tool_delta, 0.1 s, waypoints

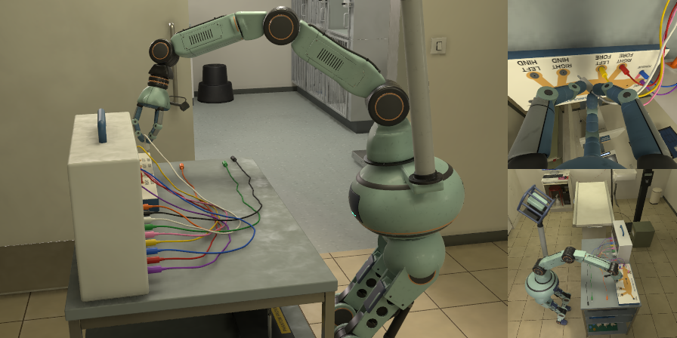R -318 483 1834, -22 93 -29, -26 -34 -90, 10, tips 0 -19 147, 9 4 146, -9 5 146. Base. Camera 621, 0 30 95, 100 1 0

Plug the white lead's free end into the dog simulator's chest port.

R491514507491499505490i492499497m507500497 B500500500
